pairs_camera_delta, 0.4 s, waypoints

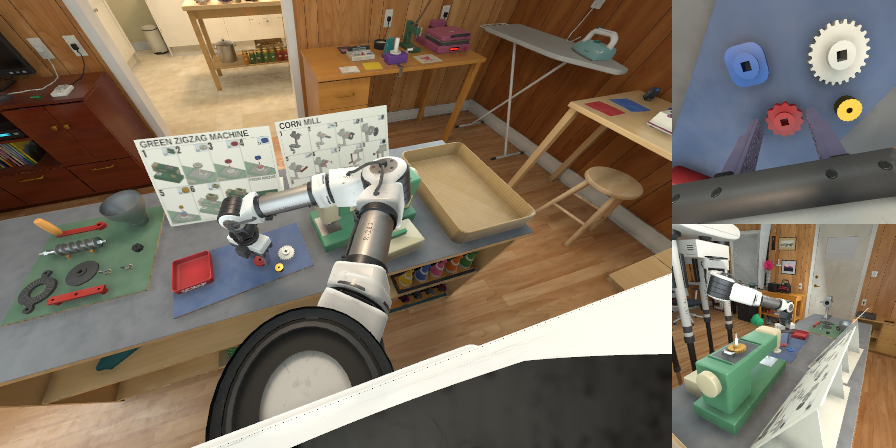R -247 108 719, -1 60 80, 93 30 -21, 51. Base. Camera 672, 0 -60 -80

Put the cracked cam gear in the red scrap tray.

position x=+36 y=-75 z=-72 rotation rx=-0.3 ry=+2.4 rz=+3.2 | base forward=+0 left=+0 turn_left=+0.0
